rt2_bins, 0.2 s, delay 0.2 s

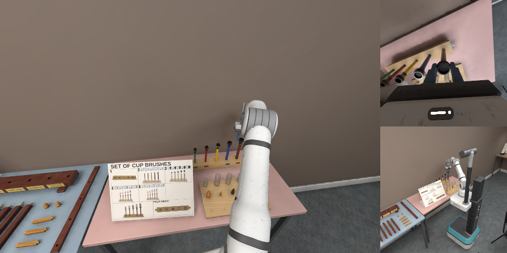R 648 -348 223, -1 1 -100, -37 -93 0, 33. Base. Camera 10 131 819, 81 -18 -56, -22 -98 0

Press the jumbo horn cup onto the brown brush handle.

0 128 128 124 128 128 128 255 128 128 128
